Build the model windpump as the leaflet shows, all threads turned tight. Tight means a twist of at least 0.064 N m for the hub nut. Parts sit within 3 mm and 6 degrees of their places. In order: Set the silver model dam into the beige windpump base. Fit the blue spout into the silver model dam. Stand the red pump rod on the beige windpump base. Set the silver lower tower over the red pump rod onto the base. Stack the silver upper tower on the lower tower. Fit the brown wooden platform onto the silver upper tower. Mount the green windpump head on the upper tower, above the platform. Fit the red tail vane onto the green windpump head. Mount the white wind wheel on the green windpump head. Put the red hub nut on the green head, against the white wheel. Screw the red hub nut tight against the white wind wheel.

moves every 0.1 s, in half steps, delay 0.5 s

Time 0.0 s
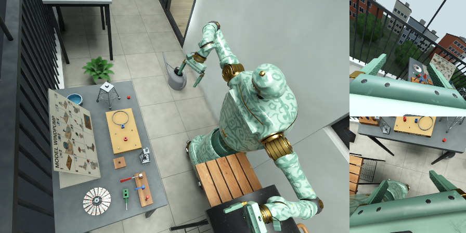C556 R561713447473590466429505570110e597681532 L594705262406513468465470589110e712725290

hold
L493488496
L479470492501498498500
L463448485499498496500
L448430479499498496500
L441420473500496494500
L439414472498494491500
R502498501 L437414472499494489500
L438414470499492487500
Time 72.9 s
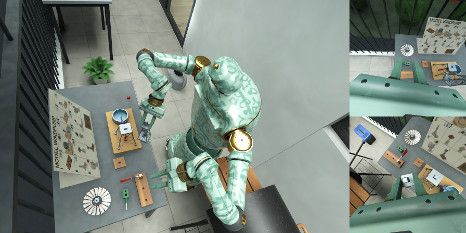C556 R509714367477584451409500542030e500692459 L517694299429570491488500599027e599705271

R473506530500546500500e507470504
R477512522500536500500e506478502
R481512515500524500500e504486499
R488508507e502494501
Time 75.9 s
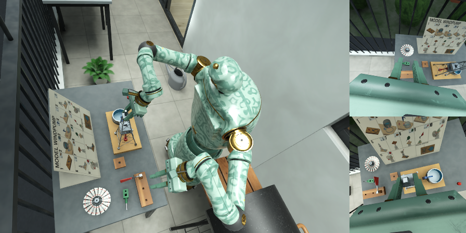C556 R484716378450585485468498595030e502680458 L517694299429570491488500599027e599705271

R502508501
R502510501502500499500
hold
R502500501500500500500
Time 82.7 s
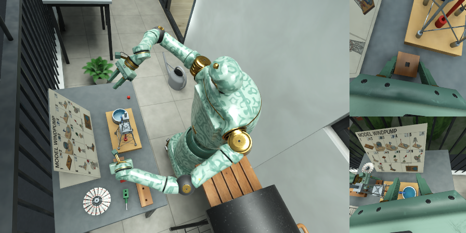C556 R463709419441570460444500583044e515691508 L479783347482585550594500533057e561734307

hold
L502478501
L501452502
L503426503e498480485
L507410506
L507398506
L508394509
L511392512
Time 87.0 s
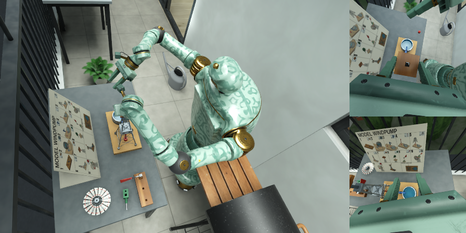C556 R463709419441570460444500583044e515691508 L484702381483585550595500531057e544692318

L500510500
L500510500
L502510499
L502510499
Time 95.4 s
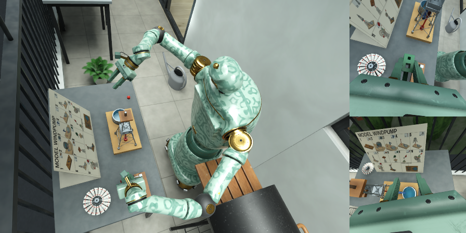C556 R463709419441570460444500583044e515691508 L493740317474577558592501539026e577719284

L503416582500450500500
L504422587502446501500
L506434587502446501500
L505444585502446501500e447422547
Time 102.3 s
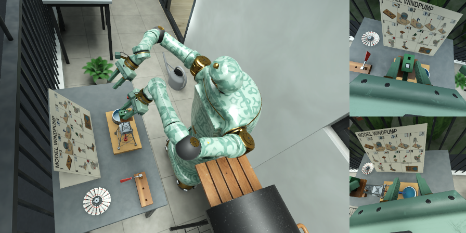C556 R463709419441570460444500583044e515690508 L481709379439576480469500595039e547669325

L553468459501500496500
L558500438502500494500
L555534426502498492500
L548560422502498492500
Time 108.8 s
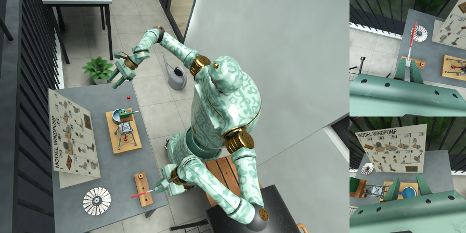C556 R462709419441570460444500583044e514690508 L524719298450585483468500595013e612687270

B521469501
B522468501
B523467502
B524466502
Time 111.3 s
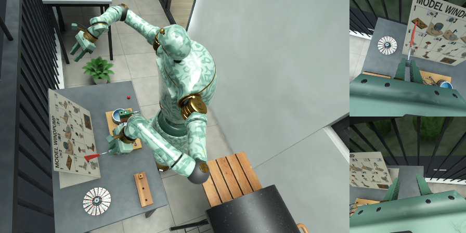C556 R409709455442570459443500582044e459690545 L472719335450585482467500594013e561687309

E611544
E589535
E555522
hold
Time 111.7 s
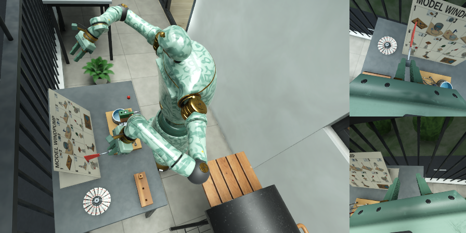C556 R409709455442570459443500582044e459690545 L472719335450585482467500594013e561687309

hold
hold
hold
hold
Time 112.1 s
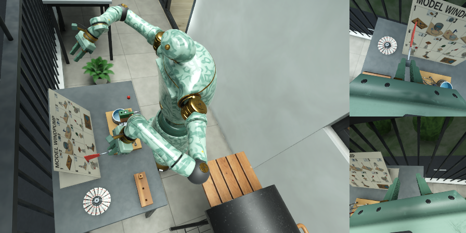C556 R409709455442570459443500582044e459690545 L472719335450585482467500594013e561687309

hold
L508486519
L516472542
L525454563498500501500
L529442575499502503500
L533436581499502503500
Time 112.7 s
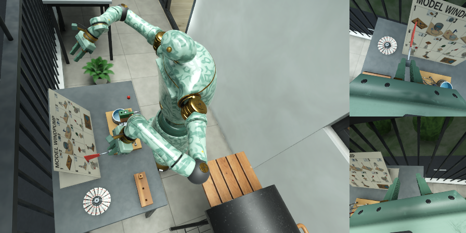C556 R409709455442570459443500582044e459690545 L472719335450585482467500594013e561687309

L535432585499502503500
L535432587499502503500
L533434589499502503500
L530446588499502503500
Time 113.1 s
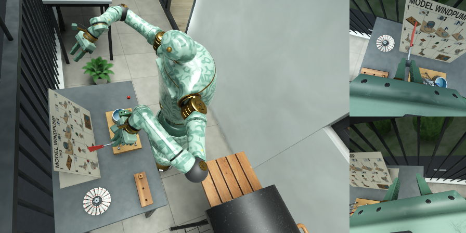C556 R409709455442570459443500582044e459690545 L476712345449584482467500594013e559684309

L525462584499502503500e453438541
L516488566
L506512544501500502500
L500514522
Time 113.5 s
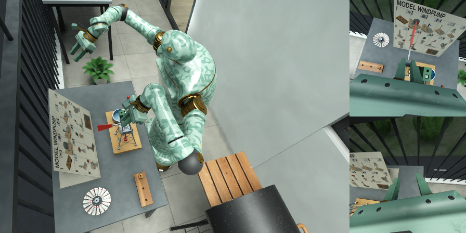C556 R409709455441570460443500582044e459690545 L483698363447583482468500595013e550673313

hold
L501500502500502500500
hold
hold
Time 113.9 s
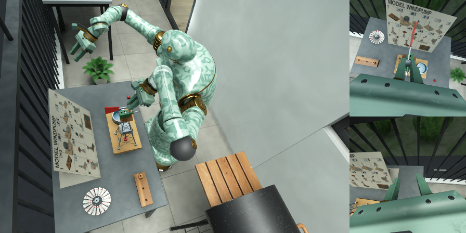C556 R409709455441570459443500582044e459690545 L488692379445582481469501595013e541661321

hold
hold
L481500493501500502500
L459502486
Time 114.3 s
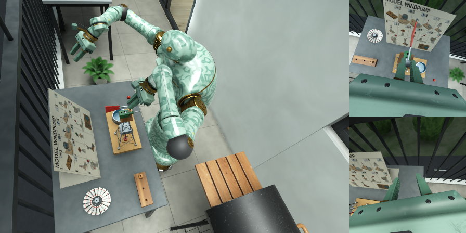C556 R409709455441570459443500582044e459690545 L488694381445582482469500595013e538661322

L458508485501498502500
L469512490
L484508494
hold
hold
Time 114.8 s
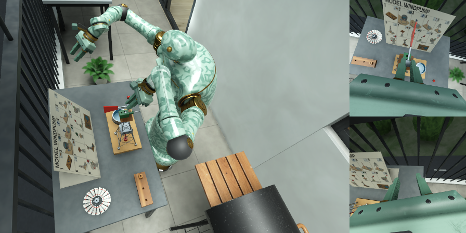C556 R409709455441570459443500582044e459690545 L485694380445581483469500595013e538662322

L501498502
hold
L501502502
L502508503503502501500
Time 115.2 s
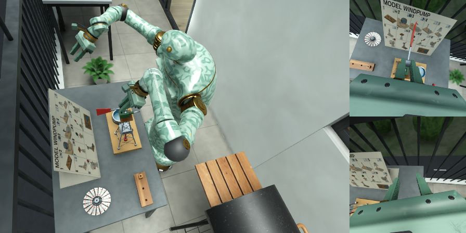C556 R409709455442570459443500582044e459690545 L479696378444581482468499595013e536664321

L501510502
L502510499
L503510501
L501508502
L500508500
L500510500
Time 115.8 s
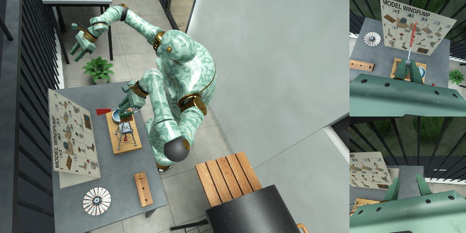C556 R409709455442570459443500582044e459690545 L479697378444581483469498595013e536665321

L503510501
L503510501
L501508502
L500508500
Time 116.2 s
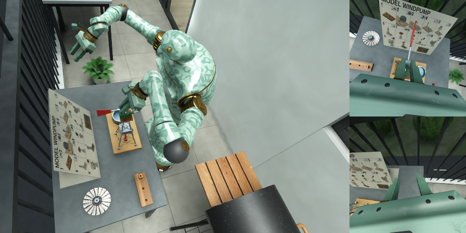C556 R409709455442570459443500582044e459690545 L479699378444581484469498595013e535666320

L502510499
L503510501
hold
hold
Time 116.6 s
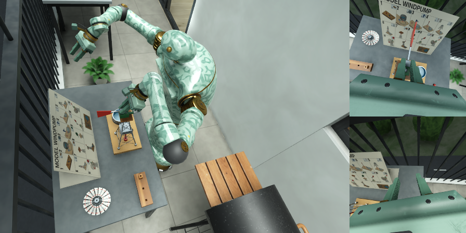C556 R409709455442570459443500582044e459690545 L479701378444581484469498595013e535667320

L500500500500500500500
hold
hold
hold
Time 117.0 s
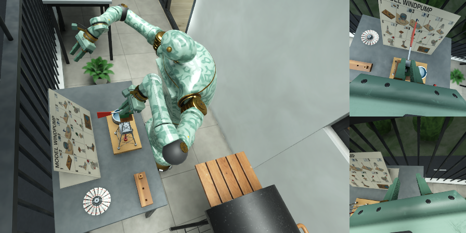C556 R409709455441570459443500582044e459690545 L479703378443581484469498595013e535668319

L501500502500500500514
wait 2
L502498499
hold
L511488502
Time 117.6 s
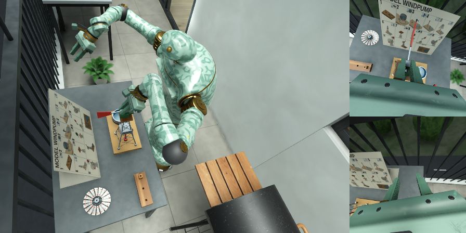C556 R409709455442570459443500582044e459690545 L479703378443581484469498595013e535668320

L522474507499500498500
L529462507
L529456507
L521456488502506496500
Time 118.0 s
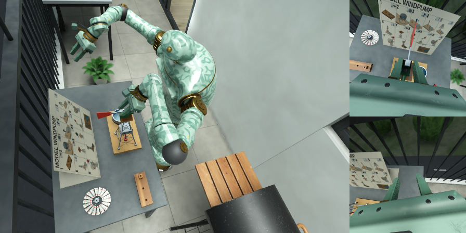C556 R409709455442570459443500582044e459690545 L479703378443581484469498595027e535668320

L512462468503512491525
L501484441503518486500
L492508423502522482500
L485534414504524481500
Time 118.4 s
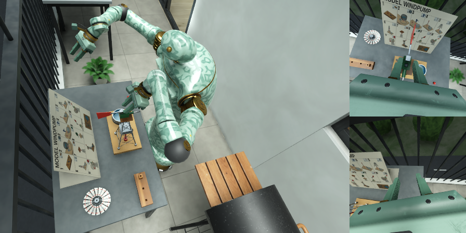C556 R409709455442570459443500582044e459690545 L483697379444581483469499595027e536665320

L480552412502524482500
L479564415500522483500
L477570419498522482500
L476572422499522484500
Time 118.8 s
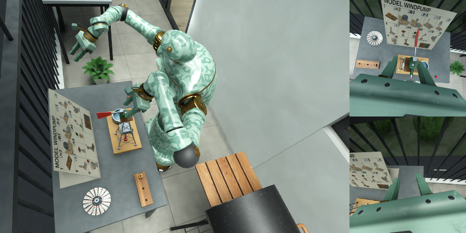C556 R409709455442570459443500582044e459690545 L485692370449586490479499598052e545667317

L477574424499520484500
L476578425497520485500
L475580427495520486500
L476580429495518486500
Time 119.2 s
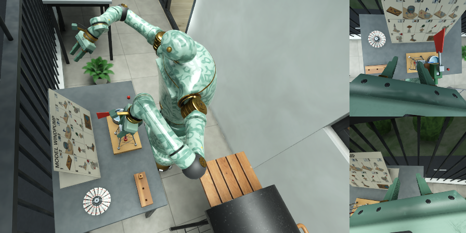C556 R409709455442570459443500582044e459690545 L480703352461592500497498600052e555678311

L476580429495518486500
L476582432495518486500
L476584432494518487500e465512505
L477584434494518487500
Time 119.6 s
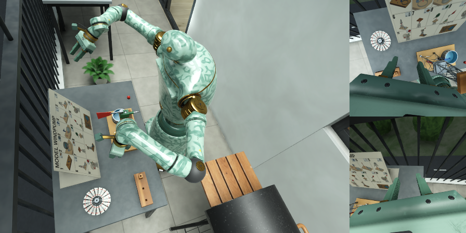C556 R409709455441570459443500582044e459690545 L475720335473596505512498599052e557685309

L476584436494518487500
L476588436493518490500
L477590438493516490500
L479588444493514490500
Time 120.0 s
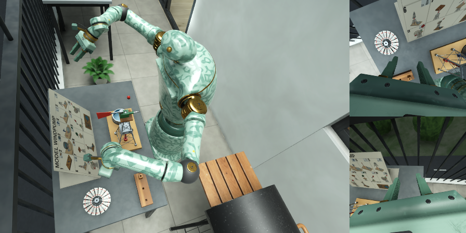C556 R409709455441570459443500582044e459690545 L470738319484599506526498597052e552689309

L481584450493514493500
L486570461494512494500
L489552473495508496500
L494528487496504498500
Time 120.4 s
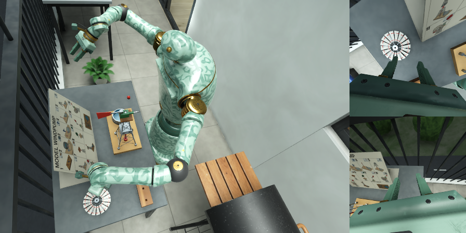C556 R409709455441570460443500582044e459690545 L465757305494600504538499592052e542694311

L496508498
hold
hold
hold
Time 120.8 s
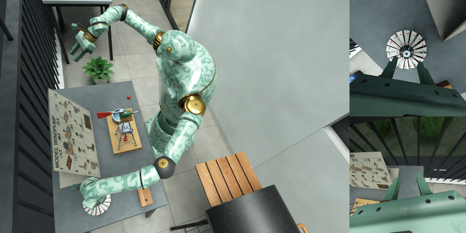C556 R409709455441570460443500582044e459691545 L462774295500600501546499589052e530701316

L493510507
L485520513
L488526511
L498526504499500503500
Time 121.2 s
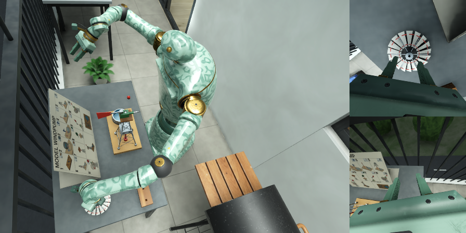C556 R409709455442570459443500582044e459691545 L461776294501600500547500588052e527703317

L501516502
hold
hold
L500498500500500500460
L502498499500500500460
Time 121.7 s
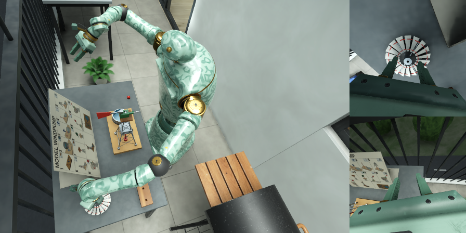C556 R409709455442570459443500582044e459691545 L459780296501600500547500588052e525706319

L500498500500500500460
L500498500500500500477
hold
hold
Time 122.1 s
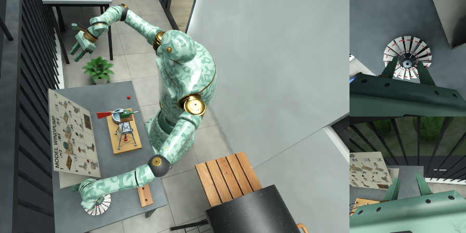C556 R409709455442570459443500582044e459691545 L459782296500600500547501588052e525707319

hold
hold
L504482502
L511464505
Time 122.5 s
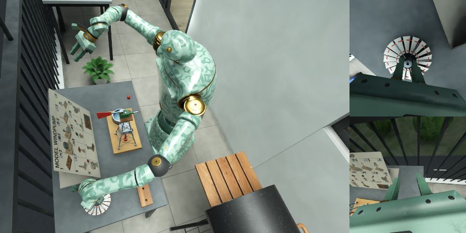C556 R409709455442570459443500582044e459691545 L459782296500600500547500588020e525707319

L528450510
L546442515
L557430520
L562420524
L562412524
L558406521
L548402518
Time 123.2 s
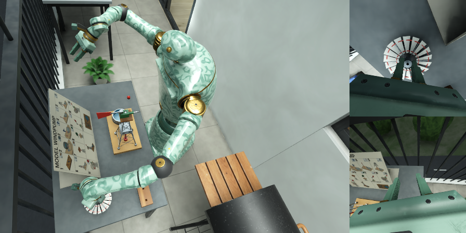C556 R409709455442570459443500582044e459691545 L462776297500600499547501588020e530703316

L542400515
L531396513
L519394507
L504392502
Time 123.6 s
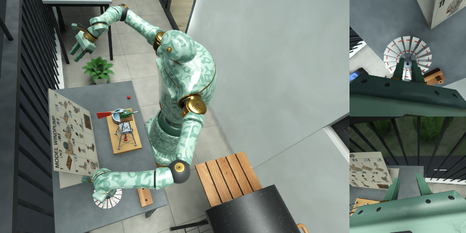C556 R409709455442570459443500582044e459691545 L474759301499600499547501588020e546694310

L492392498e478444515
L478392493
L469396490
L459406486
